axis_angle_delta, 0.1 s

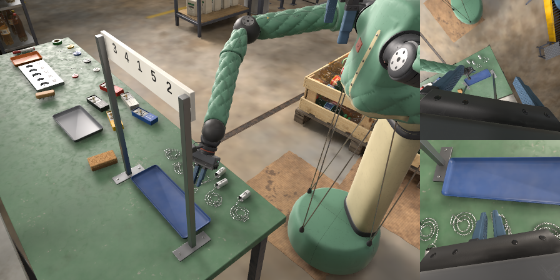R 811 398 47, 30 49 -82, 85 -53 0, 13. L 469 518 700, 0 0 -100, 0 100 0, 110. Camera 745 1288 1002, 1 -77 -64, -100 -2 0

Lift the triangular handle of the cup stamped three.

right position: 0.0 0.1 -0.6
left rotation: 0.50 -0.86 -0.08 0.1
